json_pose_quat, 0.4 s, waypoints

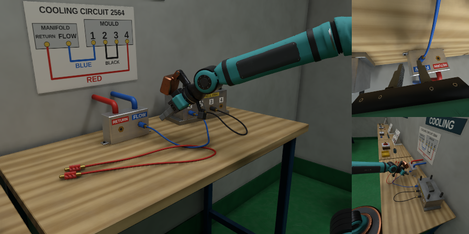R 705 -39 88, 76 -6 -65, 7 100 -1, 34. Camera 238 853 383, 41 -86 -29, -90 -43 -2
{"arm": {"position": [0.705, -0.039, 0.088], "rotation": [0.420, 0.030, 0.907, -0.017], "gripper": 0.034}}

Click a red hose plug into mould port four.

{"arm": {"position": [0.745, 0.120, 0.089], "rotation": [0.415, -0.164, 0.892, 0.076]}}
